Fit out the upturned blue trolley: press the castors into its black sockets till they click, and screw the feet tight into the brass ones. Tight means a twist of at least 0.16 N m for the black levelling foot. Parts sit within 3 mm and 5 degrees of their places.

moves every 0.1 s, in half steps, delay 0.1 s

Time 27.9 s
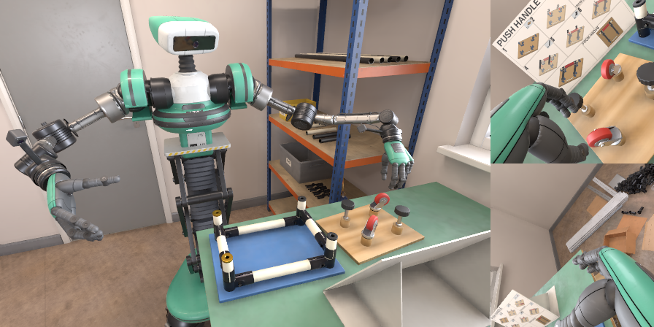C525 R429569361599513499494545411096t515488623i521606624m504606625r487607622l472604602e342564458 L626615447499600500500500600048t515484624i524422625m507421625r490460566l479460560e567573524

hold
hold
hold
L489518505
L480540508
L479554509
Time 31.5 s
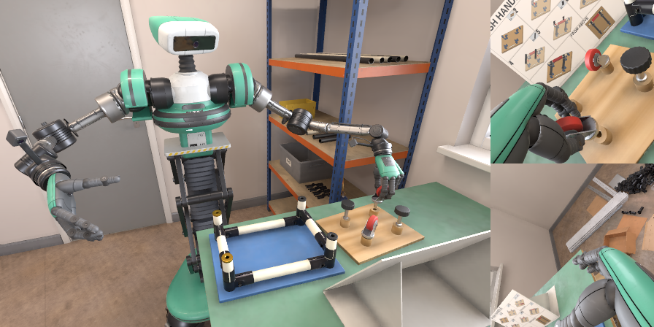C525 R429569361599513499494545411096t515488623i521606624m504606625r487607622l472604602e342564458 L622626447504600498500502600022t515471624i524434625m507434625r490458556l478459551e564580529

L465446477477498474500t503475491i498513496m499511496
L453448466474498474500
L442450458471496475500
L433452447471496479500
L424456438475498487500
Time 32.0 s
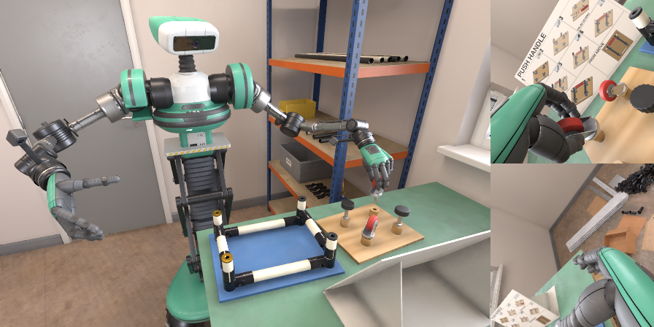C525 R429569361599513499494545411096t515488623i521606624m504606625r487607622l472604602e342564458 L612612438527593477500524597021t514471624i523434625m506434625r490457556l478458551e558587541

L419464432481498496500
L418470429486498502500
L418476426490498507500
L419480424493498513500
L419482424503498517500
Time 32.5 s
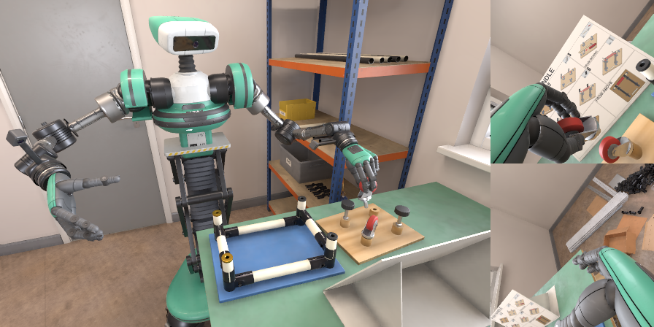C525 R429569361599513499494545411096t515488623i521606624m504606625r487607622l472604602e342564458 L591604419528589465498537593021t515471624i523434625m506434625r490457556l478458551e552594535

L422486424514498522500
L427488427521498525500
L435492433527496524500
L443494442529496521500
L451496448530498519500
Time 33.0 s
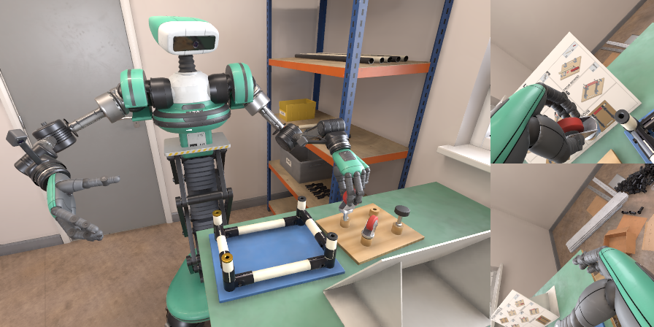C525 R429569361599513499494545411096t515488623i521606624m504606625r487607622l472604602e342564458 L572601401511598481489520597021t514471624i523434625m506434625r490457556l478458551e550592512

L460496459527498517500
L471496469522498511500
L481496482513498507500
L493498493506500502500
hold
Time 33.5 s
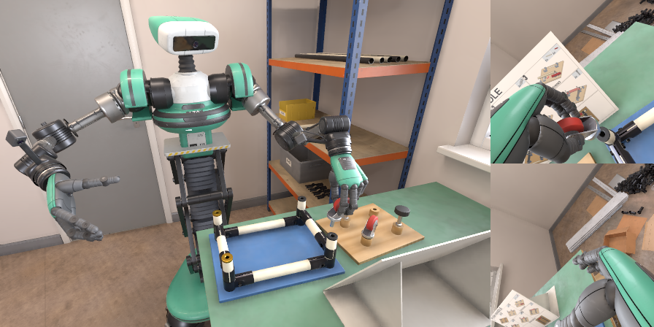C525 R429569361599513499494545411096t515488623i521606624m504606625r487607622l472604602e342564458 L563601393500600500486500599021t514471624i523434625m506434625r490457556l478458551e547584494

L500498503
hold
L500502500500500497500
L498510499499500492500
L496516499499500487500
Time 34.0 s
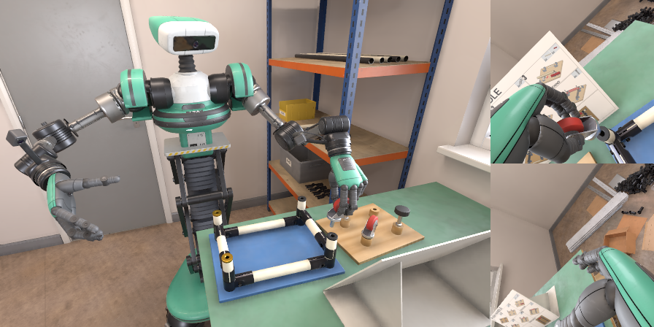C525 R429569361599513499494545411096t515488623i521606624m504606625r487607622l472604602e342564458 L563601393502600500487500599021t514471624i523434625m506434625r490457556l478458551e547584493

L496520499499500484500
L497522498499500487500
L498522499
L500518500
L502516501
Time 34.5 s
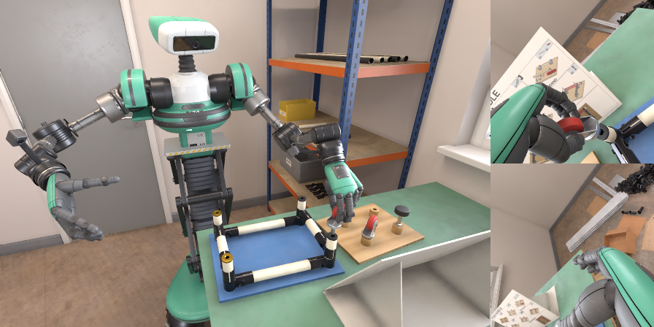C525 R429569361599513499494545411096t515488623i521606624m504606625r487607622l472604602e342564458 L563607392511599500487502599021t514471624i523434625m506434625r490457556l478458551e546586495

L500516500
L500516500
L499514502
hold
hold
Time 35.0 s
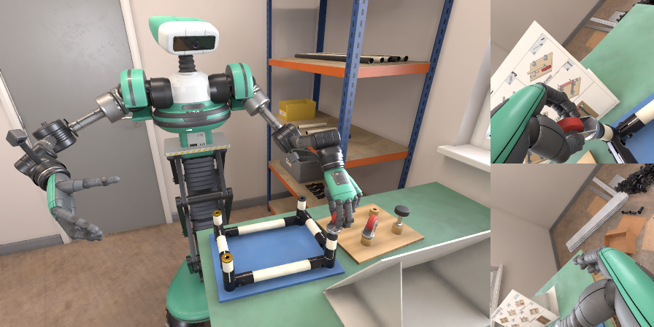C525 R429569361599513499494545411096t515488623i521606624m504606625r487607622l472604602e342564458 L563611393511599500487502599021t515471624i523434625m506434625r490457556l478458551e546587496

L500498500
hold
L500502500
L500506500
L500510500
L500510500
L499510502m500512495
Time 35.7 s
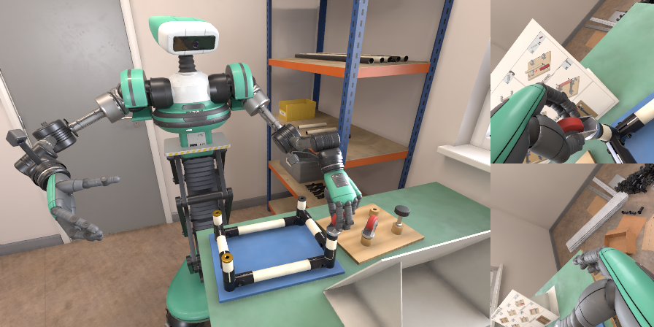C525 R429569361599513499494545411096t515488623i521606624m504606625r487607622l472604602e342564458 L563613392511599500487502599021t514471624i523434625m506434625r490457556l478458551e546588497

L499510502
L500512500
L500512500
L500514500
L500520500
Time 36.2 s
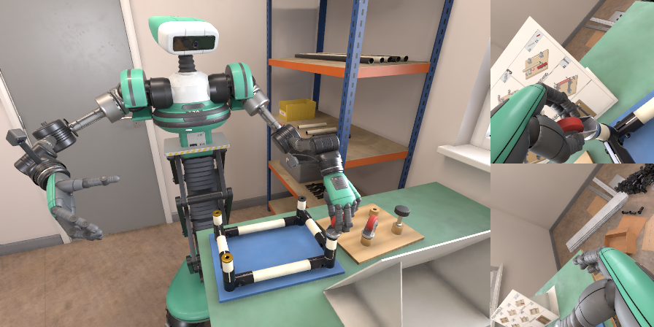C525 R429569362599513499494545411096t515488623i521606624m504606625r487607622l472604602e342564458 L563614392511599499487502599021t514471624i523435625m507434624r490457556l478458551e545588497

L500524500
L500528500
L500532500
L500538500t504474491i499512497m499510496
L502540501
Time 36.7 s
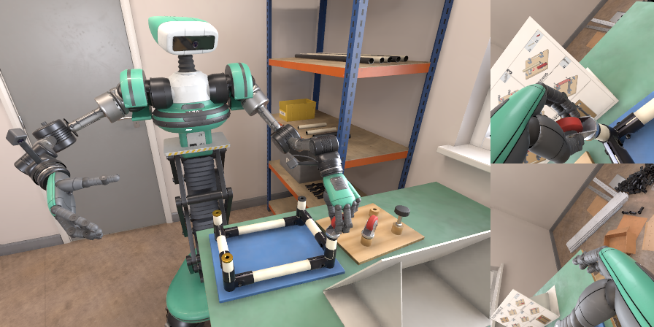C525 R429569362599513499494545411096t515488623i521606624m504606625r487607622l472604602e342564458 L563615392511599498487503599021t514471624i523435625m507435624r490457556l478458551e545589497

L502538501
L502538501
L500544500
L500548500
L502552501
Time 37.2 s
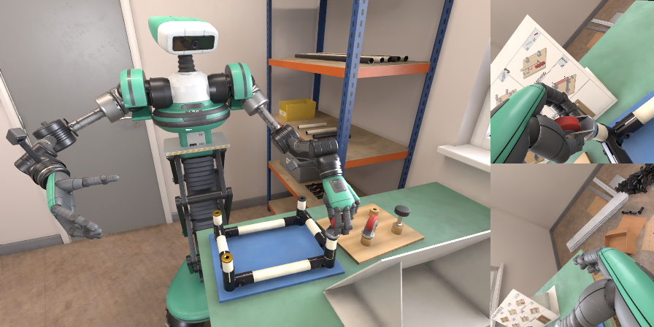C525 R428569362599513499494545411096t515488623i521606624m504606625r487607622l472604602e342564458 L563617392512599497487504599021t514471624i523435625m506435624r490457555l478458550e545589498

L502556501
L505506494502500501500
hold
hold
hold
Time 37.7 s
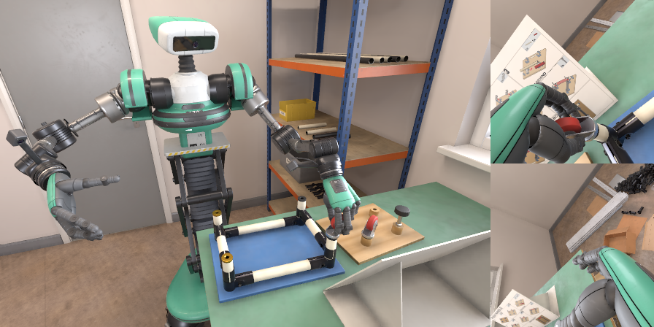C525 R429569362599513499494545411096t515488623i521606624m504606625r487607622l472604602e342564458 L563617392512599498487503599021t514473624i523437625m506436623r490457556l478458551e545589497

hold
hold
L504502495
L505496496
L504490495
L504486495
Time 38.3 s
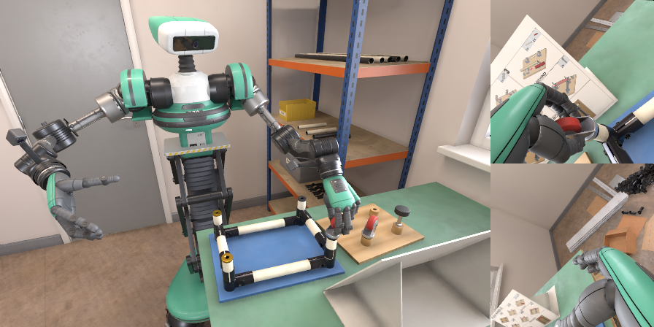C525 R429569362599513499494545411096t515488623i521606624m504606625r487607622l472604602e342564458 L563616392511599498487503599021t514473624i523436625m506436624r490457556l478458551e545589497

L502484497t503471489i499509496
hold
hold
hold
L504488495t501485496i499505499m500504499
Lt500501500i500501500m500501500
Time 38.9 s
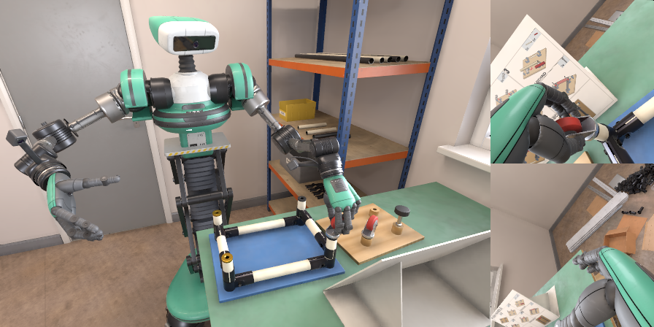C525 R429569361599513499494545411096t515488623i521606624m504606625r487607622l472604602e342564458 L563616392511599499487503599022t515472624i524436624m506436624r490457556l478458551e545589497

Li500499500m500499500
L502488497t500501500i500498500m500498500
L501486498t500500499i500497500m500497500
L500478500t500501499i500496500m500497500
L499468502t500507499i500491500m500491500r500501504l500502503
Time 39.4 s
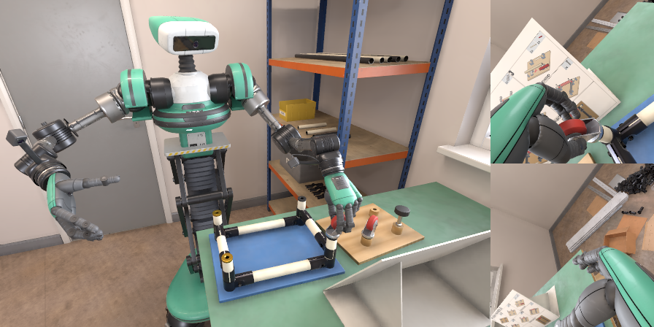C525 R429569361599513499494545411096t515488623i521606624m504606625r487607622l472604602e342564458 L563613391512599498487504599029t515477624i524434625m506433624r490457556l478458551e545588497

L499460502t500510500i500489501m500489501
L503438502500498500500t500508500r500502507l501502506
L513422509499494502500t500503501l500500504
L543440529499484504500r500500504l500500502
L574474548500474507500t500499500r500500502l500500502
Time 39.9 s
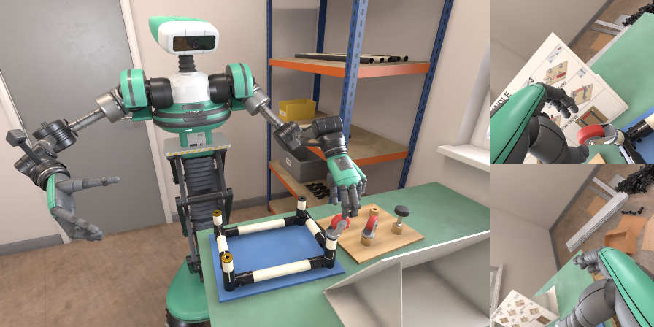C525 R429569361599513499494545411096t515488623i521606624m504606625r487607622l472604602e342564458 L565599393511599497484505599049t515486624i524422626m506422625r490459563l478460556e547585495

L591504558500466507500r500500502
L596520559500466507500
L592534557500466507500r500500502l501500501
L587544553500466507500r500501501
L581554548498466506500l500500501
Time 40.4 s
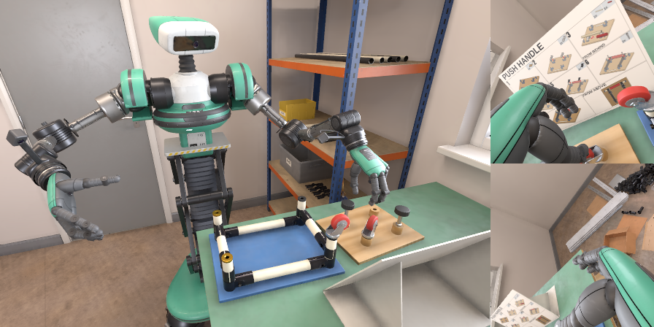C525 R429569361599513499494545411096t515488623i521606624m504606625r487607622l472604602e342564458 L588602407505600499456503590048t515485624i524422626m506422625r490459566l479460558e553585504

L572558544498468506500l500501501
L551554532498474506500
L533542519500482503500
L516524509500492500500
hold
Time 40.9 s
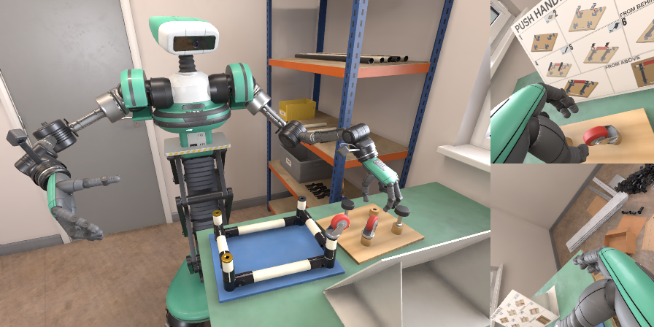C525 R429569361599513499494545411096t515488623i521606624m504606625r487607622l472604602e342564458 L602616416500600499436501577048t515485624i524422626m506422625r490460566l479461559e553588510

L499500502500500500500
hold
L498502499
L490518493
L482536487
L484548488
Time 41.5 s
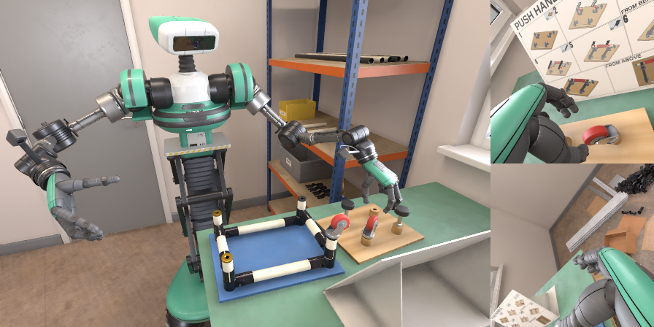C525 R429569361599513499494545411096t515488623i521606624m504606625r487607622l472604602e342564458 L601618415500600499436501577048t515485624i524422626m506422625r490460566l479461559e552590510

L491550491
L498552496
L500552500500498500500
L500544500
L498534499
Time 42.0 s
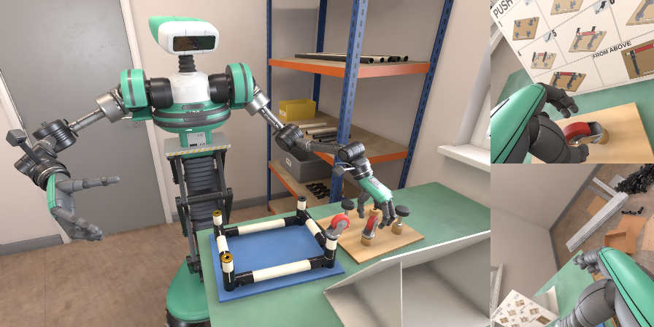C525 R429569361599513499494545411096t515488623i521606624m504606625r487607622l472604602e342564458 L599630414500600499436501577048t515485624i524422626m506422625r490460566l479461559e549592510

L500526500
L500520500
hold
L500506500
Lt500497500i500503500m500503500
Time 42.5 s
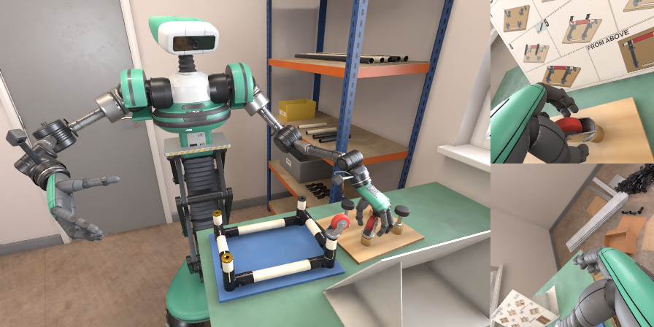C525 R429569361599513499494545411096t515488623i521606624m504606625r487607622l472604602e342564458 L599636414500600498436501576048t515485624i524422626m506422625r490460565l479461559e548593510

Lt500491500i500509500m500508500
Lt500488500i500513500m500512500
Lt500489500i500512500m500512500
Lt500491500i500506500m500505500
Lt500501500m500500499
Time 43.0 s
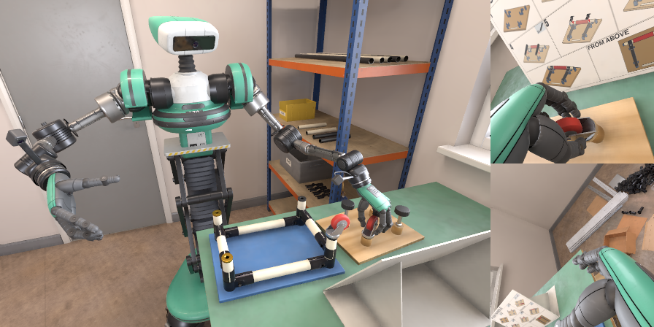C525 R429569361599513499494545411096t515488623i521606624m504606625r487607622l472604602e342564458 L599636414501600499436501576026t515475624i524434626m506433625r490460565l479461559e548593510

Lt501491497i499506498m500503498r500499500l500499499
Lt502481493i498511496m499509496r500499498l501500497
Lt503473491i498514495m499512496r500500497l501499497
Lr500500497
Lt503473491i498514496r500500497l501500498
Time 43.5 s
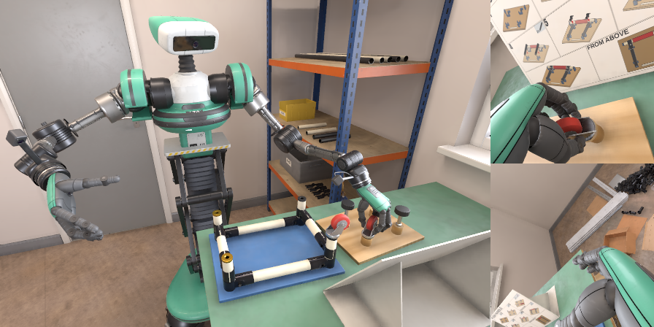C525 R429569361599513499494545411096t515488623i521606624m504606625r487607622l472604602e342564458 L599636414500600499436501577021t515473624i524437625m506437624r490459562l479461557e548593510

Lm500510496l500500498
Lm500511496r500500497l500500498
L499502502i498514495l500500498
L499490502
L499476502r500499498l500499498
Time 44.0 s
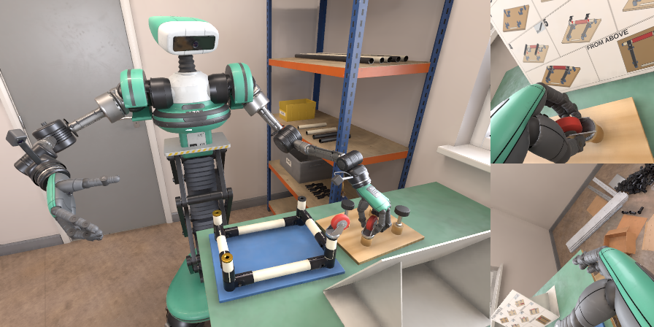C525 R429569361599513499494545411096t515488623i521606624m504606625r487607622l472604602e342564458 L599636414500600499436501577021t515473624i524437626m506436624r490459559l479460554e548593510

L500456500t502477492i498513495m500510496
L499442502497502498500t502482495i498510497m500507498l500499498
L490434507490506493500t502480494m499508497r499499499l500499499
L481434513485510487500t502477492i498512496m499509496l500499499
L466432523481514482500t503475491i498514495m499511495r499499499
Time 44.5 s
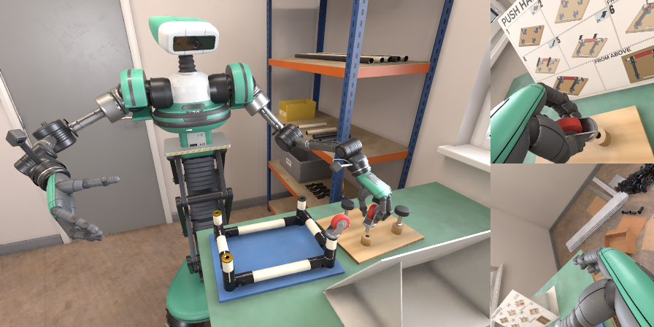C525 R429569361599513499494545411096t515488623i521606624m504606625r487607622l472604602e342564458 L598624414504600494438507578022t515473624i524436626m506436625r490458557l478459551e550593512

L453430531480518480500t503474491m500512495r500499499
L435432539483522483500
L420438546489524487500
L412452550497524493500
L408464552506524499500
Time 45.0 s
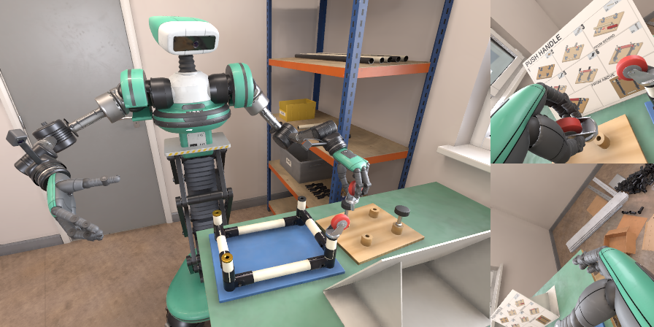C525 R429569361599513500494545411096t515488623i521606624m504606625r487607622l472604602e342564458 L583607423516596478455527585021t515473624i524437625m507436624r490457556l478458551e549597530

L405474553514524505500
L407482551517524510500
L415488547522522514500
L426494541527520514500
L443498531523514512500
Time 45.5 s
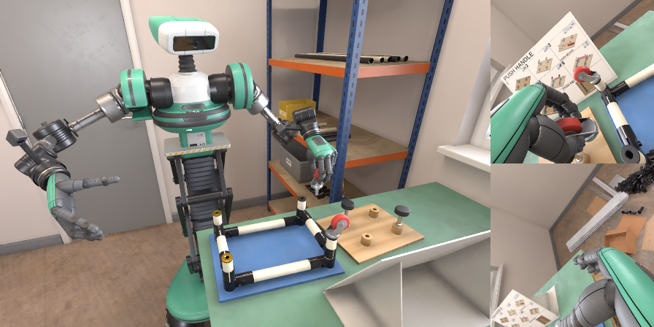C525 R429569361599513499494545411096t515488623i521606624m504606625r487607622l472604602e342564458 L560601436506599488472513595021t515473624i524437625m507436624r490457556l478458551e550596540

L460498521517510510500
R500500500 L480500510
L492500504
hold
L500498500502500501500
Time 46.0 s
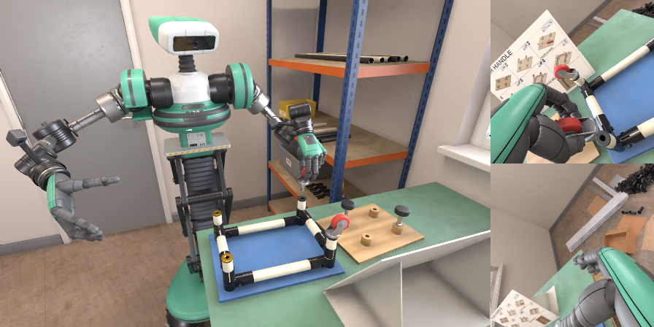C525 R429569361599513499494545411096t515488623i521606624m504606625r487607622l472604602e342564458 L552601440501600498477502597021t515473624i524437625m507436624r490457556l478458551e552594538

hold
hold
L499516502501500496500
L499530504500500493500t504473491
L499534504500500493500
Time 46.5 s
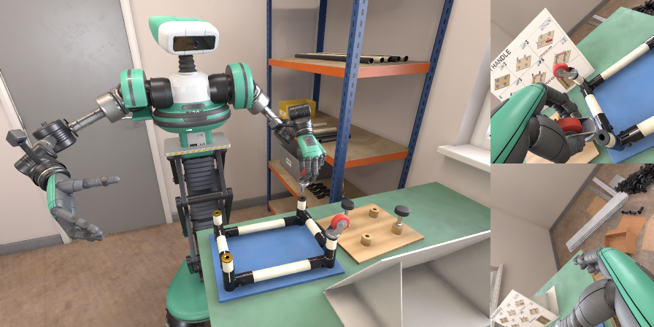C525 R429569361599513499494545411096t515488623i521606624m504606625r487607622l472604602e342564458 L552604440502600499477501597021t515473624i524437625m507436624r490457556l478458551e552594539

L499526502
L500522500
L500518500t504475491
L500518500
L500518500
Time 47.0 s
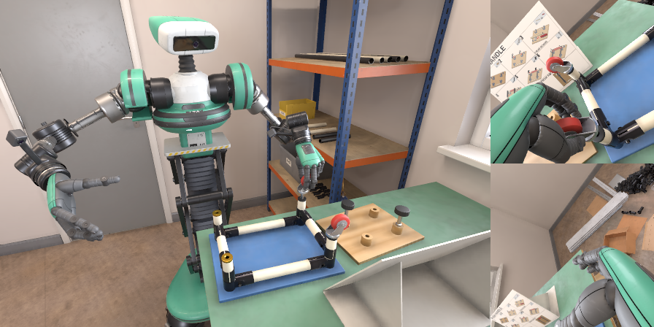C525 R429569361599513499494545411096t515488623i521606624m504606625r487607622l472604602e342564458 L552610441504600499477502597021t515473624i524437625m507436624r490457556l478458551e550595542

L500512500
L500504500
hold
hold
hold
L500504500
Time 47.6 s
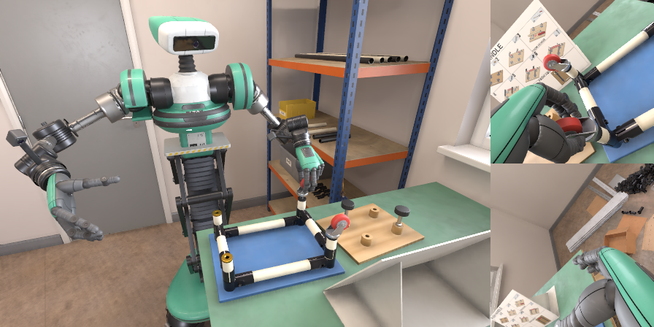C525 R429569361599513499494545411096t515488623i521606624m504606625r487607622l472604602e342564458 L552612441504600499477502597021t515473624i524437625m507436624r490457556l478458551e549596543

L500508500
L500510500
L500510500
L500512500
L500512500
